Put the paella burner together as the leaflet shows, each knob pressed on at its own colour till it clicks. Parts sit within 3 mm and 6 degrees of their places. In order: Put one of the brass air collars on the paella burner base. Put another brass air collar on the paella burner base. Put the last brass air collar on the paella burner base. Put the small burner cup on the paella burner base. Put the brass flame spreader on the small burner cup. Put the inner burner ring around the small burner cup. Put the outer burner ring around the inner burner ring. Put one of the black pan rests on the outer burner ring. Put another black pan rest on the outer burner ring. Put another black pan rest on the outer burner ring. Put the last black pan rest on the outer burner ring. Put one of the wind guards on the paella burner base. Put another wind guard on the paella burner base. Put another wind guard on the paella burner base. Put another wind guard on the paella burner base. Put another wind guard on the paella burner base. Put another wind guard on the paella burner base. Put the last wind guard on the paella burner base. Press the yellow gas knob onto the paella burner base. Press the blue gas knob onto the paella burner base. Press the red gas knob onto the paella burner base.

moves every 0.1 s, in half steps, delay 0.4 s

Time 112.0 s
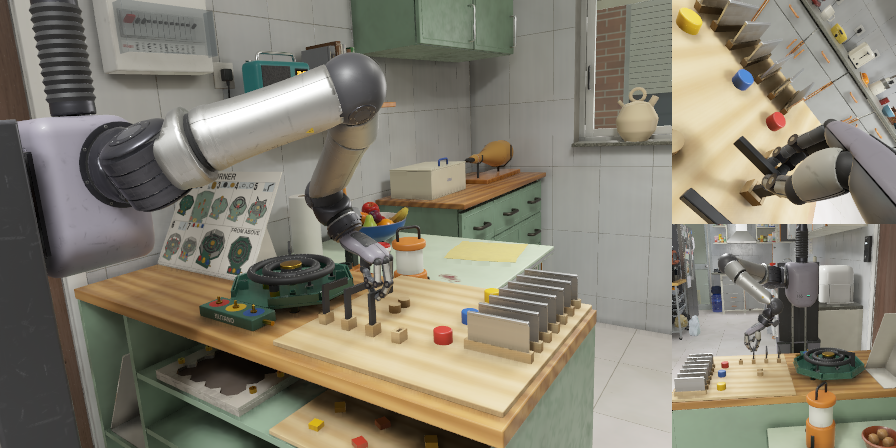C512 R515581466500600500576500436003t512530605i520545606m505546605r492534556e507495421

R497444506500496500500r500500498e496486476
R495420514500488500500r500500498
R490412525500474500500
R484418539502460500500r500500498
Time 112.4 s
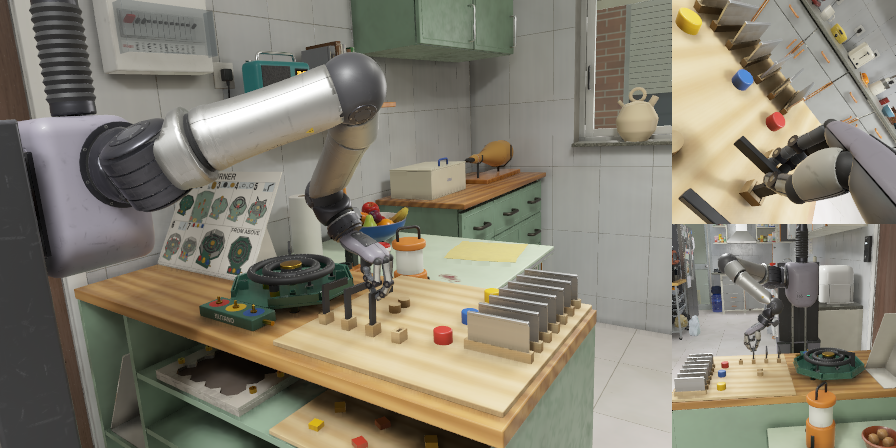C512 R515580466500600500576500436001t512532605i520545606m505546605r492534553e507494421

R481430552502448498500
R478442562502438498500
R478454566502434498500r500501498
R478464568502430500500e494488499
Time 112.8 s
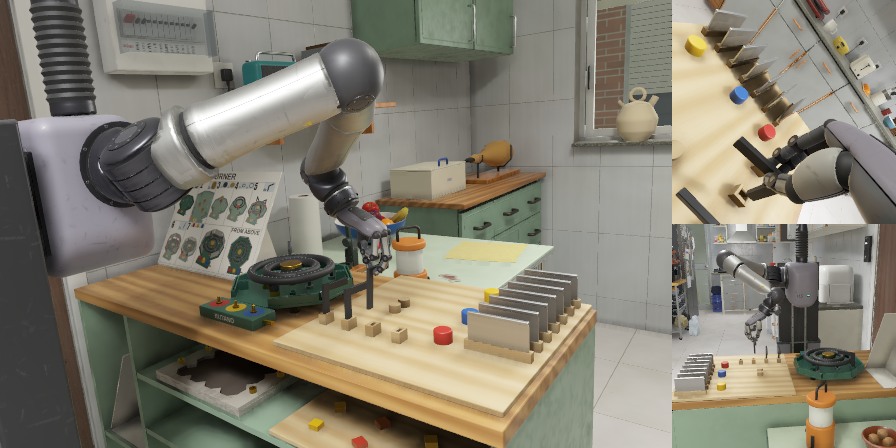C512 R514568468500600500582500443001t512532605i520545606m505546605r492534550e506491417

R478472568504430500500e498496498
R478480568504430500500
R478486568504430500500r500501499
R475490570502430502500
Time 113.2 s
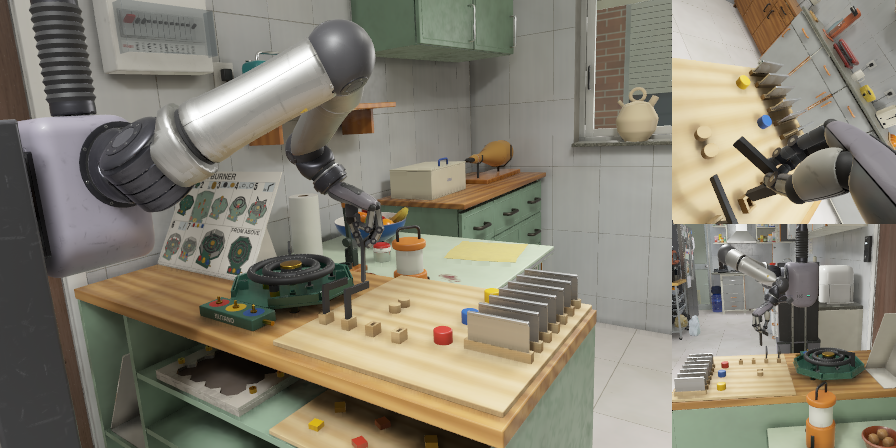C512 R511559479500600501597500475001t512532605i520545606m505546605r492535548e504485416

R475494570502430502500
R477496570504430502500
R478498568504430502500e505514507
R478498568504430502500
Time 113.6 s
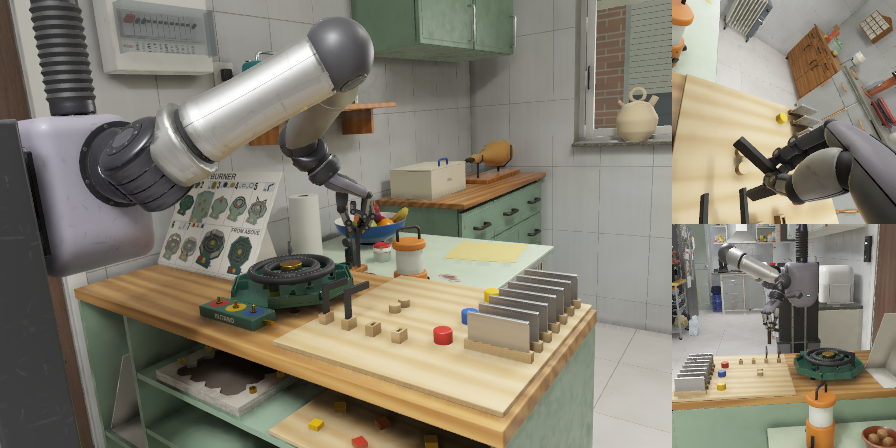C512 R507556490499600503599501516001t512532605i520545606m505546605r492536547e504484417

R478500566504432502500
R480500566504436502500
R480502562502440502500
R483504557502444502500
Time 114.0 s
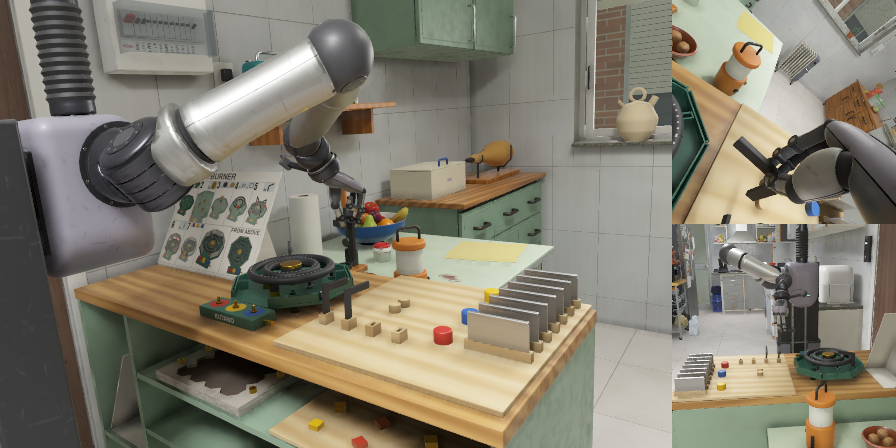C512 R503555502496600503584502554001t512532605i520545606m505546605r492536547e504484419

R483504553502448502500
R483506549502452502500m500493496
R484508545502456502500
R486510541502458502500
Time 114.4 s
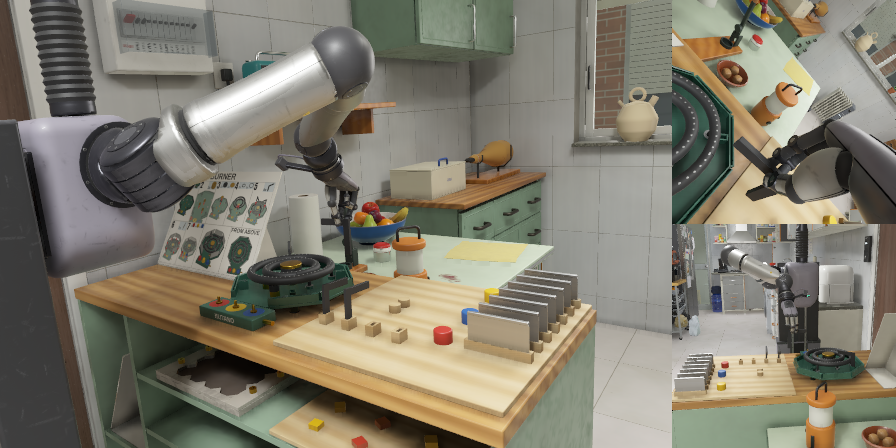C512 R500556513494600501559502581001t512532605i520545606m505546605r492536547e504486422

R486512539502460500500e505528529
R487512537502462500500e505532529
R487516535500464500500e505534531
R487518535500466502500
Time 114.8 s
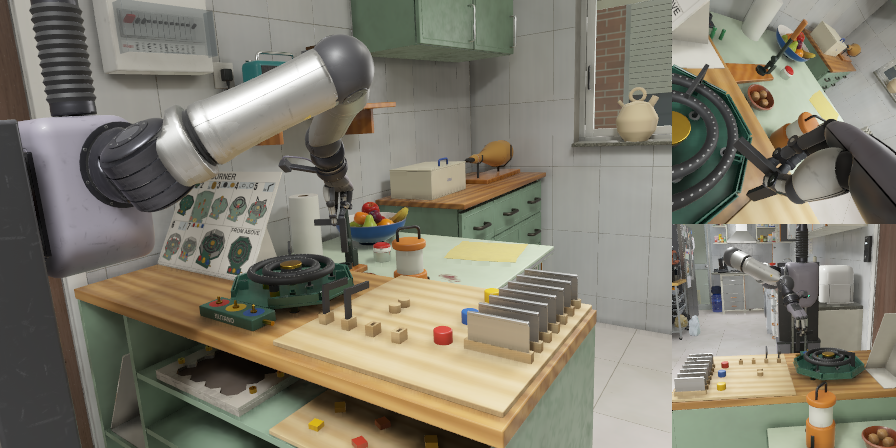C512 R498557521492600500534503594001t512532605i520545606m505546605r492536547e504488428

R487522535500466502500
R487528535500466502500
R489536529500470500500
R492544521500480500500
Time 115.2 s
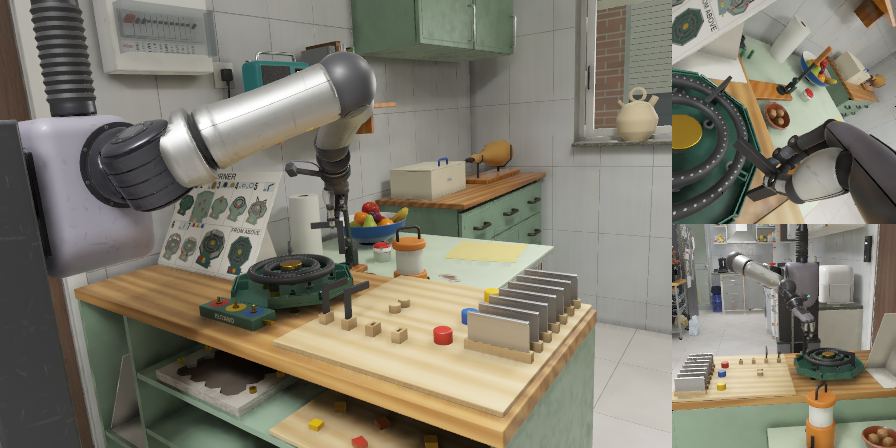C512 R496560527492600498512503599001t512532605i520545606m505546605r492536547e505493433

R493540511500488500500
hold
R496510500
hold
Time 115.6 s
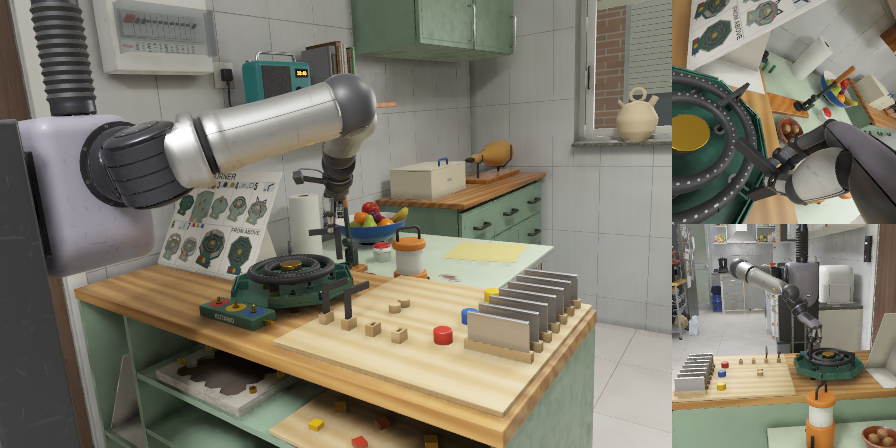C512 R494565532491600496493503600001t512532605i520545606m505546605r492536547e505499439

hold
R498498500
R498498500502502500500
R498498500508504501500
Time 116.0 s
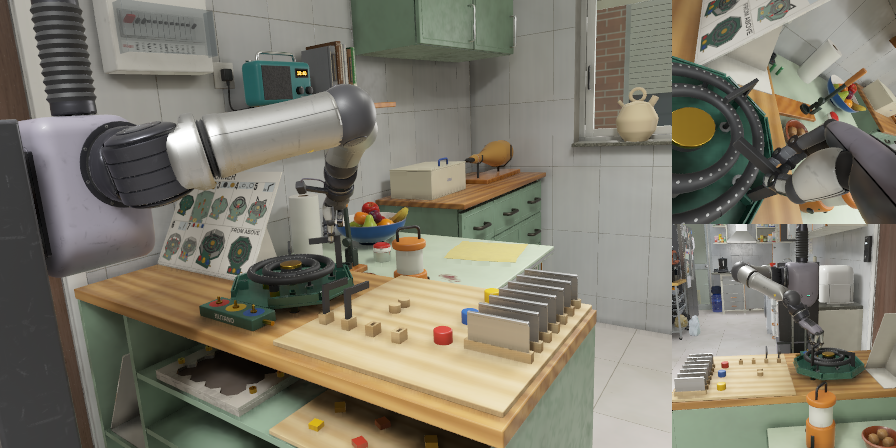C512 R494570533491599496490503599001t512532605i520545606m505546605r492536547e505503441

R496500500512508501500
R498504500512508501500
R498508500
R498510500
R496510500
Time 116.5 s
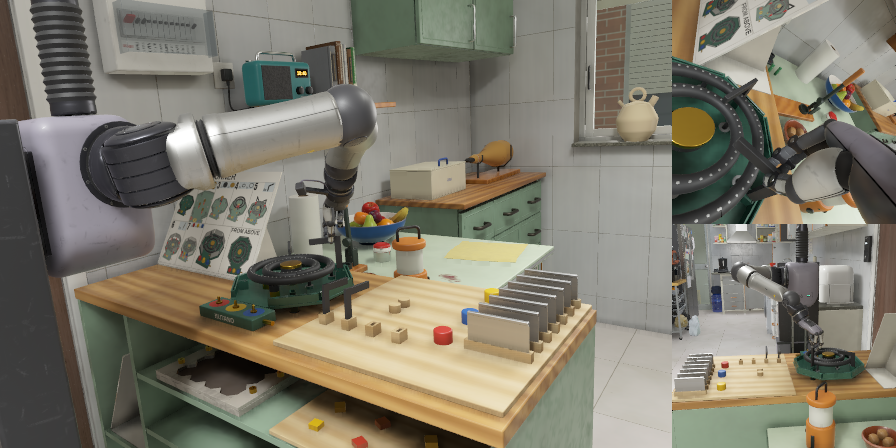C512 R494570533491600498491501600001t512532605i520545606m505546605r492536547e505503441

R496510502
R496510500
R498512500
R498512500
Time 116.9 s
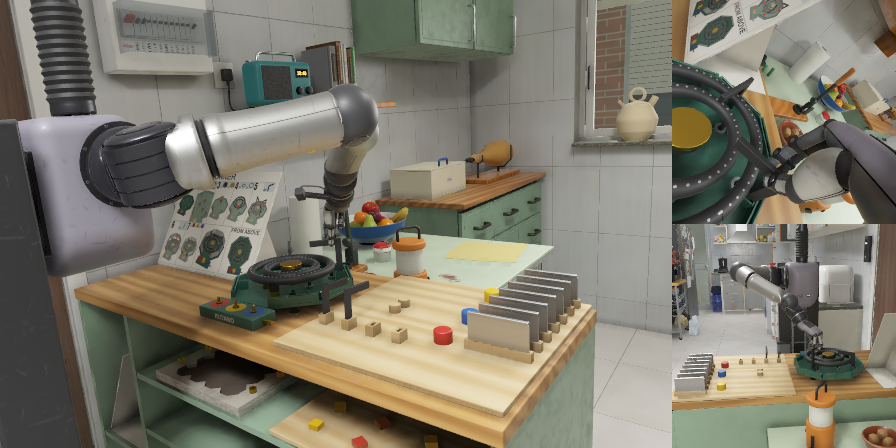C512 R494572533490599503494497600001t512532605i520545606m505546605r492536547e506503439

R498512500
R498510500e502514500
R498510500e502514498
R498510500e500508504
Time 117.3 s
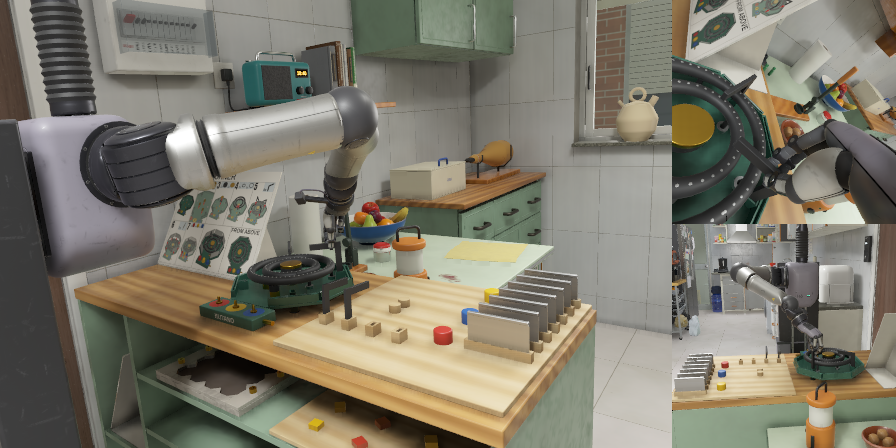C512 R494574533490599503494497600001t512532605i520545606m505546605r492536547e506504440

Re500504502
hold
hold
hold
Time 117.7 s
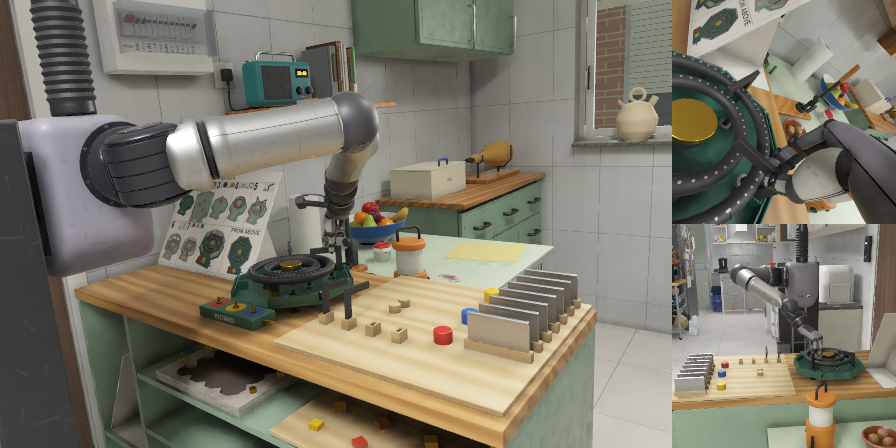C512 R494576533490599503494497600001t512532605i520545606m505546605r492536547e506506440

hold
Rt501507498i499496499m500497499
R498496500t499500500i500499500m500499500
R498494500t500498500i500502500m500501500
R496492500t500497500i500503500m500503500
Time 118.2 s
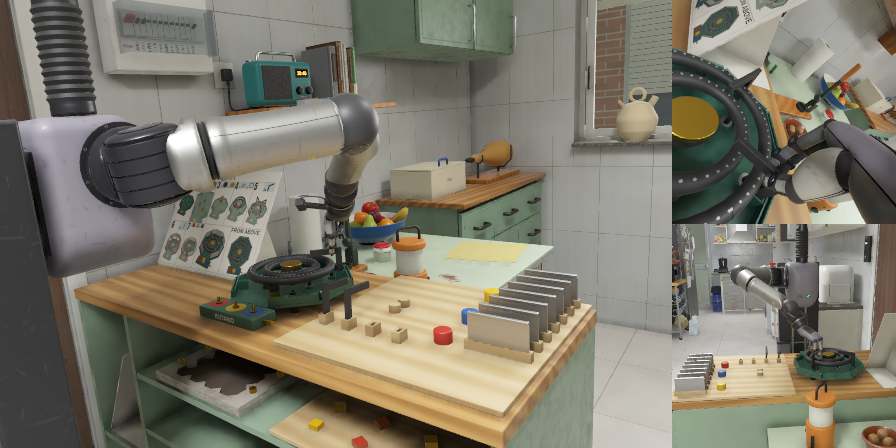C512 R494577533490599503494497600001t512532605i520545606m505546605r492536547e506506440

R496490500t500497500i500504500m500504500
R496484500t500494500i500509500m500507500r500499502
R498470496500498500500t500495500r500498505
R499454488500494498500i500505500r500498506
R504444462498486498500i500501499r500499505
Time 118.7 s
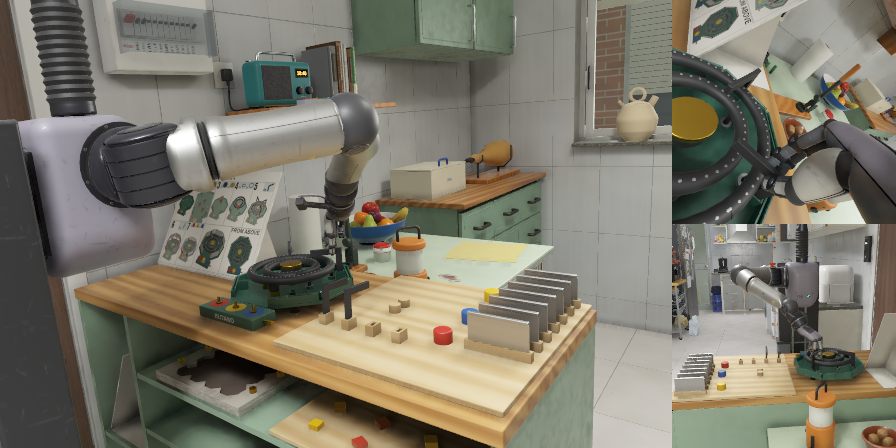C512 R494576533490599503494497600005t512529605i520547606m506547605r492536547e506506440

R506446434498476496500r500500504
R510456413498466496500t501500500
R511468399498460496500r500500502
R514482393498458496500
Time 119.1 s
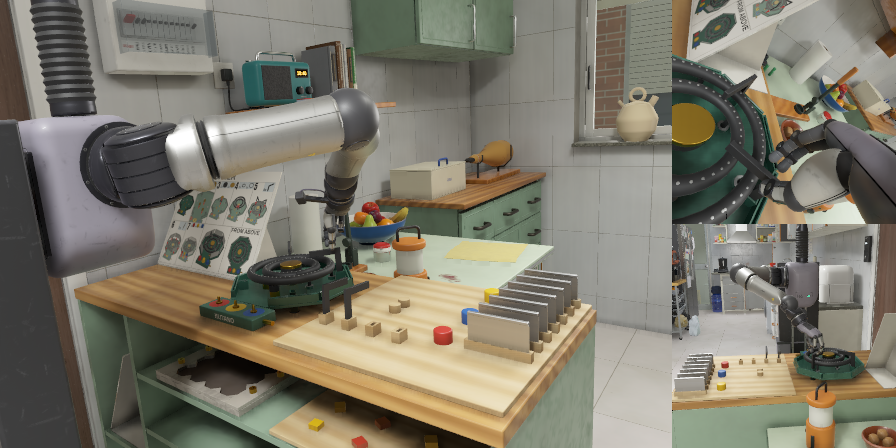C512 R494572533490599503493497600018t512524605i520555606m506554605r492534551e506504439

R514492389499456494500
R512500387501456494500e501532406
R513504385501454494500
R515510381500452496500
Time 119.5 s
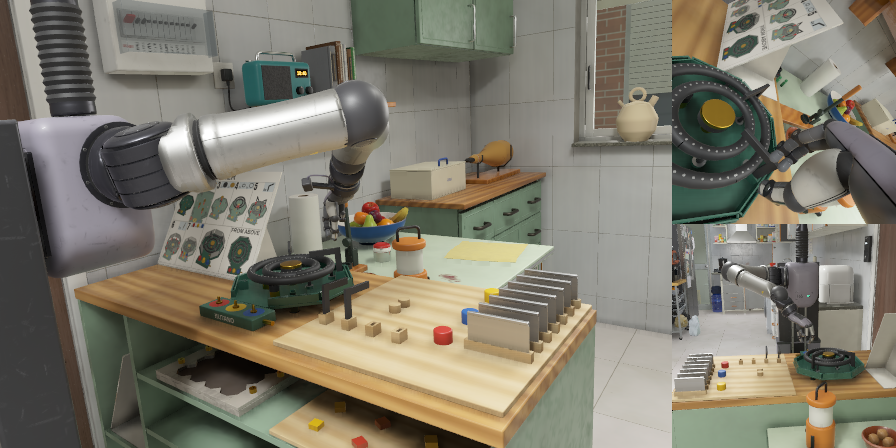C512 R496565520492600501477498597018t513524605i520554605m506554605r492534555e509503426

R515516379500452496500
R515524381500454496500
R514532387500456496500
R510536411500464496500
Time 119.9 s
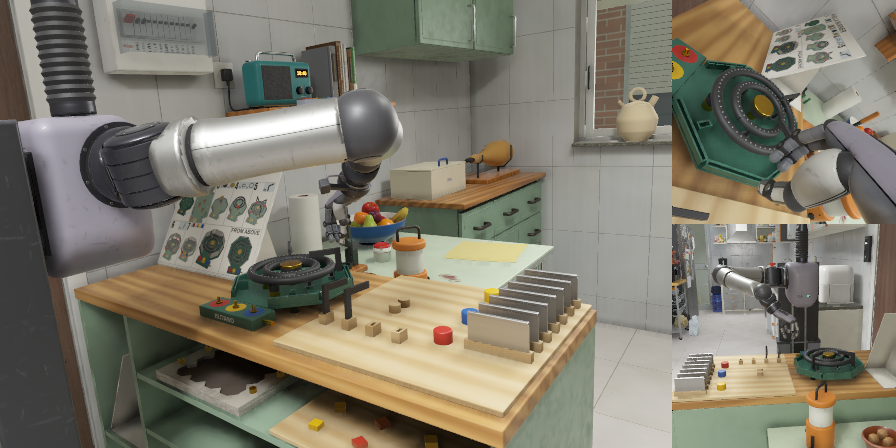C512 R499564501496600500453499588018t513524605i520554605m506554605r492534555e509507409

R508538436500474496500
R503528466498486498500
hold
hold
